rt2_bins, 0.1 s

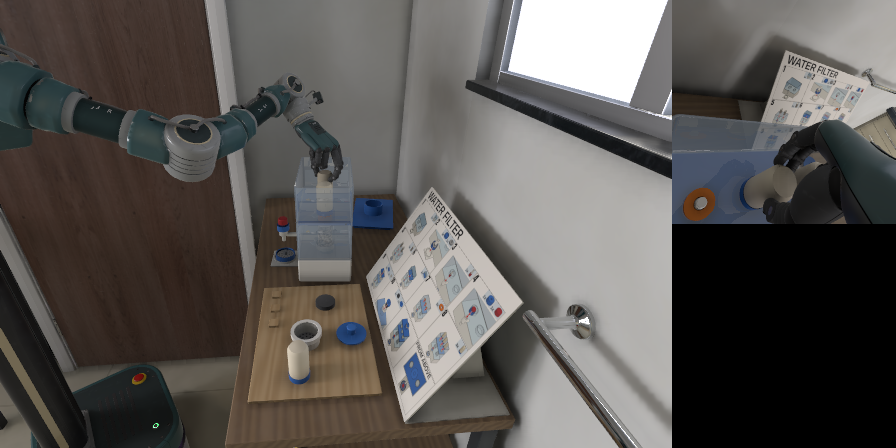R 669 -295 266, 0 -1 -100, 30 -96 0, 34, tips 15 22 124, 24 71 126, 6 71 125, -10 42 56, -22 41 51. Base. Camera 138 -1043 628, 53 70 -49, 80 -60 0

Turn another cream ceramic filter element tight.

0 128 128 128 129 128 160 160 128 127 128 128 129 128 128 129 128 128 128 128 128 128 128 128 128 128
